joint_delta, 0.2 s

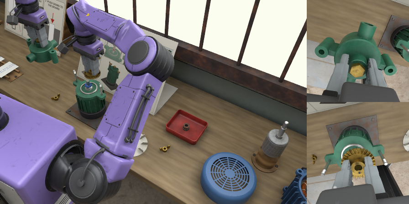R joints 127 7 69 86 100 96 -133, 451 47 211, 0 0 -100, -12 -99 0, 23. L joints 154 52 47 109 -18 -111 79, 435 253 270, 0 0 -100, 0 -100 0, 31. Torso joints 675. Base. Camera -149 -490 863, 62 30 -72, 46 -89 2

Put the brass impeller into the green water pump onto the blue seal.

R490487510519499478542477 L502498501499504498501490
